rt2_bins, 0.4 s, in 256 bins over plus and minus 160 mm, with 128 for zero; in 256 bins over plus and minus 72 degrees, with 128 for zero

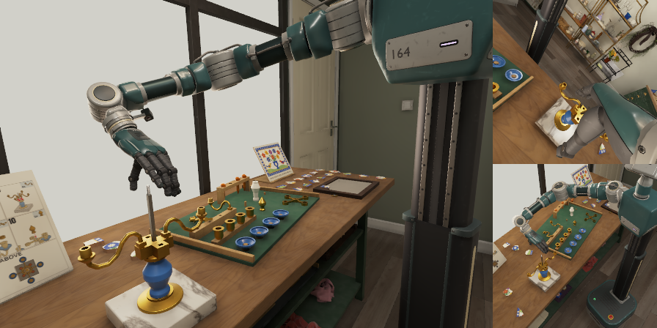R 497 -350 240, 1 5 -100, -47 88 4, 96, tips 15 -18 120, 21 107 123, 4 112 122, -13 113 118, -28 109 99. Base. Camera 658 246 399, -56 -81 -19, -82 58 -4

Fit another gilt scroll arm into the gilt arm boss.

0 136 118 127 127 128 98 0 128 128 128 128 128 128 128 128 128 128 128 128 128 128 128 128 128 128
